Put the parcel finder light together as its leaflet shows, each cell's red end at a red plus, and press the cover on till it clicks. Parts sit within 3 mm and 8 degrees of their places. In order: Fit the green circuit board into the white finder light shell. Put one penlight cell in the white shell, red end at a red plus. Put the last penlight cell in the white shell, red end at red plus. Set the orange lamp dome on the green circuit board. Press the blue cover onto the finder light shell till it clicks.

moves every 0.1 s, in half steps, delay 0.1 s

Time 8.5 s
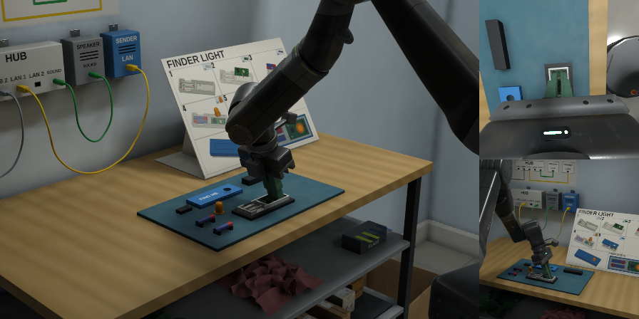C520 R523649597524594525572500431006e551525537

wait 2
R503502500500500500504
hold
R504494498
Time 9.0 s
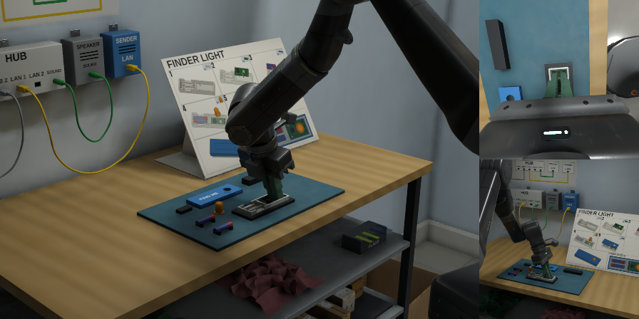C520 R523649597525593526572500431006e550525537

R504478498
R486466485499500507500
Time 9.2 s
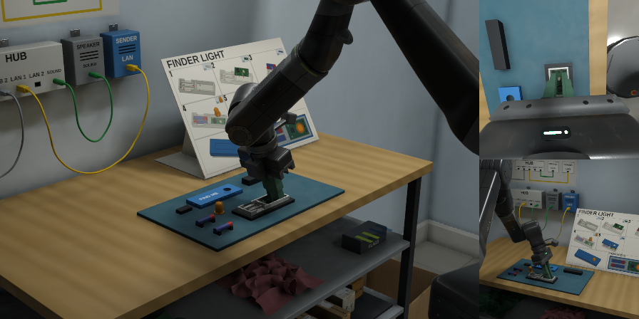C520 R523648597525593526572500431010e551525537

R456462462499498520500
R432472441498496530500
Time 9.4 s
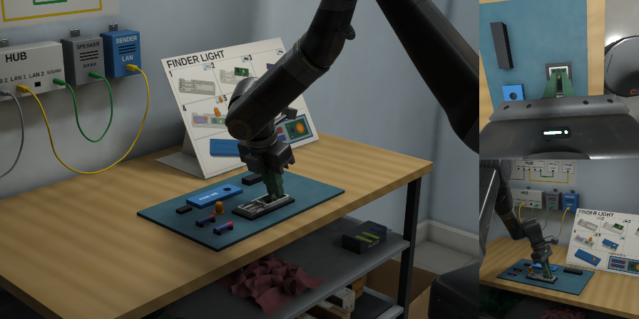C520 R520644594520595525572503431010e553520533

R416486429498494536500
R408496426498494538500
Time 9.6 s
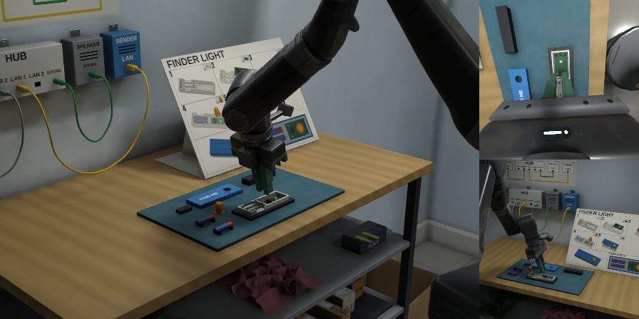C520 R514642589512596525573509432010e553519530

R410498424498494538500
R420500430498494536500
